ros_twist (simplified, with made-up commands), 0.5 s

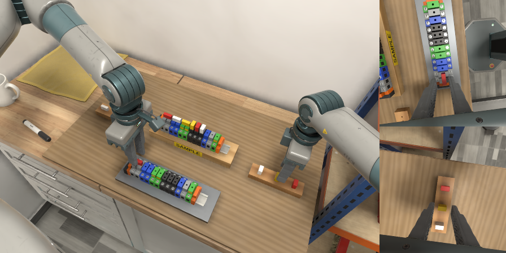R 607 -319 81, 0 0 -100, -100 -7 0, 39. L 423 57 110, 0 1 -100, -100 -7 0, 28. Base. Camera 120 -258 748, 57 29 -77, 49 -87 4

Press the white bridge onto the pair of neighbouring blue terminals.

right_twist: {linear: {x: 0.000, y: 0.001, z: 0.001}, angular: {x: 0.00, y: 0.00, z: 0.00}}
right_gripper: {position: 0.039}
left_twist: {linear: {x: 0.116, y: 0.212, z: -0.001}, angular: {x: 0.00, y: 0.00, z: 0.00}}
left_gripper: {position: 0.028}
cmd_vel: {linear: {x: 0.000, y: 0.000}, angular: {z: 0.000}}
